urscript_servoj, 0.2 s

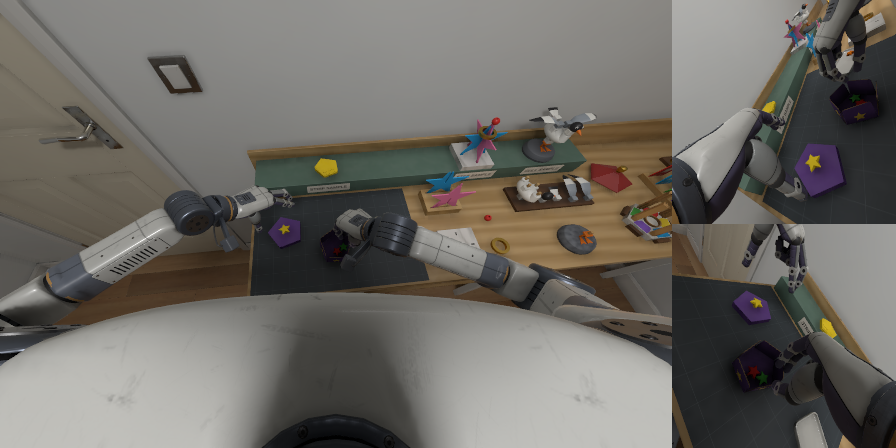R joints 24 36 -64 129 16 -70 35, 370 -31 87, 3 2 -100, 77 64 3, 18, tips 15 30 124, 24 63 125, 6 63 125, -10 41 66, -21 40 59. L joints 8 60 -35 124 55 -37 -4, 430 175 116, 16 -18 -97, -64 73 -24, 96, tips 15 12 123, 23 -105 125, 6 -106 125, -9 -40 66, -21 -39 59. Torso joints 779. Base. Head 0 62. Camera 114 1 671, 46 0 -89, 0 -100 0
servoj([0.4172, 0.6362, -1.1159, 2.2495, 0.2842, -1.2298, 0.6140]) # right
rq_move(206) # right
set_thumb([0.015, 0.030, 0.124]) # right
set_index([0.024, 0.063, 0.125]) # right
set_middle([0.006, 0.063, 0.125]) # right
set_ring([-0.010, 0.041, 0.066]) # right
set_little([-0.021, 0.040, 0.059]) # right
servoj([0.1407, 1.0556, -0.6137, 2.1668, 0.9532, -0.6406, -0.0679]) # left
rq_move(0) # left
set_thumb([0.015, 0.012, 0.123]) # left
set_index([0.023, -0.105, 0.125]) # left
set_middle([0.006, -0.106, 0.125]) # left
set_ring([-0.009, -0.040, 0.066]) # left
set_little([-0.021, -0.039, 0.059]) # left
set_torso([0.779])
set_base([0.000, 0.000, 0.0000])
set_head([-0.0001, 1.0905])

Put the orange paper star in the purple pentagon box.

servoj([0.4054, 0.7912, -1.0563, 2.2675, 0.3864, -1.1206, 0.5795]) # right
rq_move(205) # right
set_index([0.024, 0.064, 0.125]) # right
set_ring([-0.010, 0.041, 0.065]) # right
set_little([-0.021, 0.039, 0.059]) # right
servoj([0.1405, 1.0566, -0.6137, 2.1664, 0.9543, -0.6397, -0.0687]) # left
set_index([0.023, -0.106, 0.125]) # left
set_ring([-0.010, -0.040, 0.065]) # left
set_base([0.000, 0.000, -0.0004])
